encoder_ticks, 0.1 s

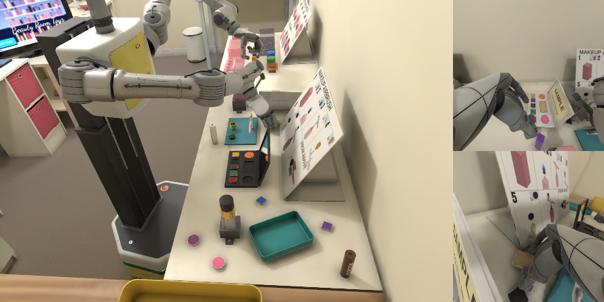R joints 85 -5 -87 63 -134 93 -31, 585 202 7, 30 22 -93, 60 -80 1, 18, tips 16 26 122, 18 73 123, 7 47 78, -11 43 70. L joints 74 122 -101 125 -85 12 -129, 452 421 199, 24 -53 -82, -91 -42 0, 16, tips 16 -28 122, 18 -73 123, 7 -47 80, -11 -44 71. Torso joints 689. Base. Camera 803 -876 778, -30 71 -64, 95 30 -10
3014,1994,1061,2768,521,3105,1700,18,16,26,122,18,73,123,7,47,78,-11,43,70,2894,3441,900,3465,1078,2184,585,16,16,-28,122,18,-73,123,7,-47,80,-11,-44,71,689,0,0,2048

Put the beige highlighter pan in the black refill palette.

3017,1996,1063,2772,524,3108,1700,1,16,31,121,18,70,122,7,47,75,-11,43,67,2894,3441,900,3465,1078,2184,585,16,16,-28,122,17,-72,123,7,-47,80,-11,-44,71,689,0,0,2048
